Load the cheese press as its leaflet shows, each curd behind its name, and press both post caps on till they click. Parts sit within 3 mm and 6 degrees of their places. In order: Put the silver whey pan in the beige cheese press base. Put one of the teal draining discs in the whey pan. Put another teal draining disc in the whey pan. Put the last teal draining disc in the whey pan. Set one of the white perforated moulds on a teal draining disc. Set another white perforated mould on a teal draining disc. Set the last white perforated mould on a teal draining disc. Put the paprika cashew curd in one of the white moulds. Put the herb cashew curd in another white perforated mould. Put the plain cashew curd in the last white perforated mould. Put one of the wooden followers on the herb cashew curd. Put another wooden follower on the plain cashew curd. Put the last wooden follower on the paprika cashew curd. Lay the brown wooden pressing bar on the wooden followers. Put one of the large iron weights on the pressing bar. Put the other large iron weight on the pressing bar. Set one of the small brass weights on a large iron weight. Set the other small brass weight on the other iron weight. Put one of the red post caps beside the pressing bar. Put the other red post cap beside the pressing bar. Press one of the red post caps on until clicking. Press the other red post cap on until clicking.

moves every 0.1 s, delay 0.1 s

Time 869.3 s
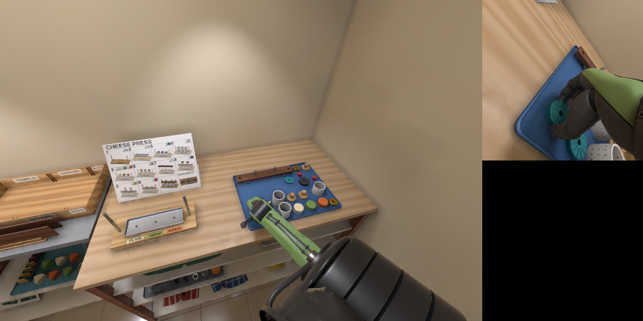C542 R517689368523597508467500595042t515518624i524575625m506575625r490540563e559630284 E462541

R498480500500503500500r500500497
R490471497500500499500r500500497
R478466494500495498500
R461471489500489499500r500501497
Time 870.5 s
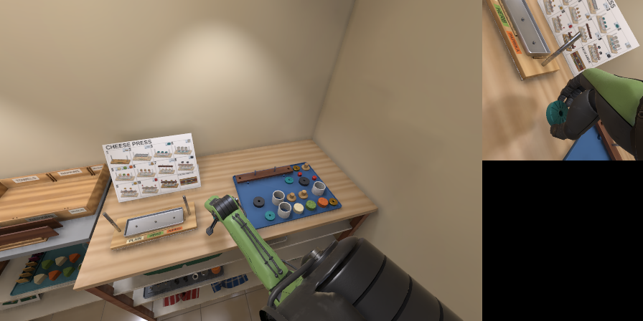C542 R468669354517597519424500565042t515518624i524575625m506575625r490542556e523637276 E462541

R438493488502478499500
R438492497502481499500
R439492507500486500500
R442494518499493502500
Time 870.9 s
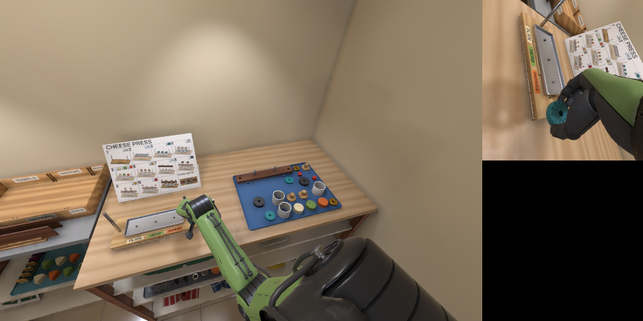C542 R443666352512596526409501540042t515518624i524575625m506575625r490542556e503632279 E462541

R447498525498499503500
R462510523498501502500
R477521516498502501500
R490525507
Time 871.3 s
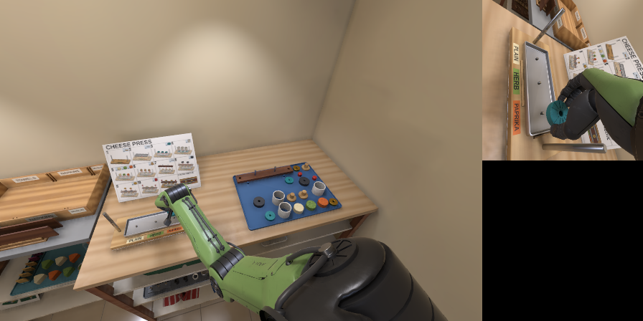C542 R424668361510597523407500537042t515518624i524575625m506575625r490542556e491622290 E462541

R497521502
R500513499500501500500
hold
R500500500
